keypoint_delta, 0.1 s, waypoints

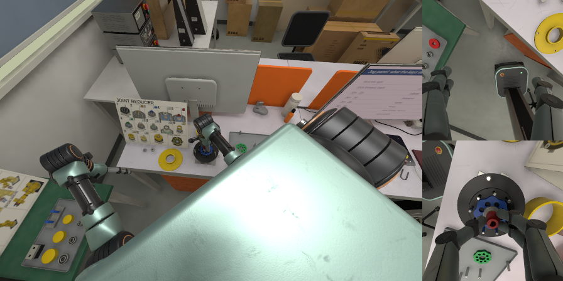R -32 766 395, -1 100 3, -39 -3 92, 16, tips 0 -18 145, 12 14 146, -12 15 146. L -429 643 171, 0 100 0, 88 0 47, 126, tips 0 75 145, 12 -74 147, -12 -74 147. Base. Camera 886, 0 87 49, 100 0 0

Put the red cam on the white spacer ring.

R500509500493500514505501487t500510496i500492497m500491497 L500500498500500503499501504 B500500500
